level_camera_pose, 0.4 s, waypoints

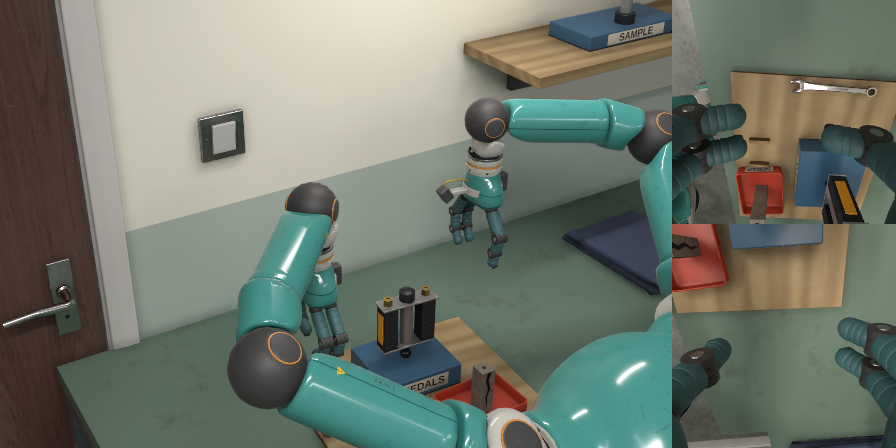R 232 862 1457, -1 100 -1, -44 1 90, 74, tips 0 -46 145, 12 45 146, -12 45 146. L -43 880 1201, 0 100 0, -44 0 90, 46, tips 0 32 129, 12 -31 131, -12 -31 131. Base. Camera 1962, -1 49 87, 100 1 0
R558715614499600499456501590074t500500500i500500500m500500500 L489720550500600500456500590046t500500500i500500500m500500500 B500500500

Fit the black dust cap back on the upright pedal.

R578716626500600499456501590074i500501500m500501500 L489720550499600500456500590047t500500501
